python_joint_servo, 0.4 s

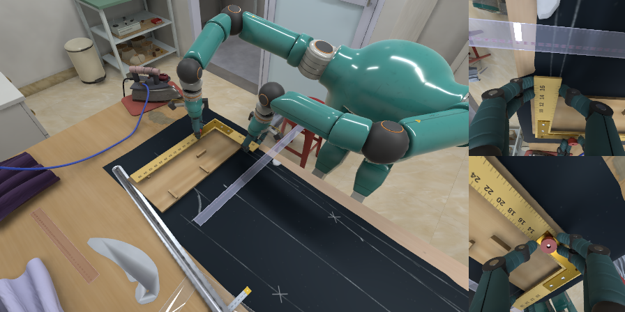R joints 121 104 -94 102 103 -81 153, 478 -445 43, 1 0 -100, -65 -76 -1, 30, tips 0 -24 145, 12 24 147, -12 23 146. L joints 131 6 -79 74 -85 73 97, 390 -267 27, 2 -23 -97, 100 2 1, 35, tips 0 26 145, 12 -25 146, -12 -26 146. Torso joints 334. Base. Camera 895 105 672, -49 -44 -75, -67 75 0
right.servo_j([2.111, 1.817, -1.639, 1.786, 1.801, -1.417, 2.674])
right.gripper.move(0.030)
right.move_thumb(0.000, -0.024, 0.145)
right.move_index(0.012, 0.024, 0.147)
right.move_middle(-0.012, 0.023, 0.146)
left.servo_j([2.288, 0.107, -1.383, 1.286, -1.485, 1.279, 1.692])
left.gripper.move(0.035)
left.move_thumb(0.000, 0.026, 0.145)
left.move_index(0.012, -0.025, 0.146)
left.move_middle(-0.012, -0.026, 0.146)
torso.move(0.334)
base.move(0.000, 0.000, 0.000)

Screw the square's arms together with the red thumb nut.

right.servo_j([2.161, 1.822, -1.695, 1.794, 1.801, -1.410, 1.776])
right.move_thumb(0.000, -0.023, 0.145)
right.move_index(0.012, 0.023, 0.147)
right.move_middle(-0.012, 0.023, 0.147)
left.servo_j([2.287, 0.108, -1.384, 1.287, -1.485, 1.279, 1.693])
left.gripper.move(0.021)
left.move_thumb(0.000, 0.014, 0.141)
left.move_index(0.012, -0.016, 0.144)
left.move_middle(-0.012, -0.016, 0.144)
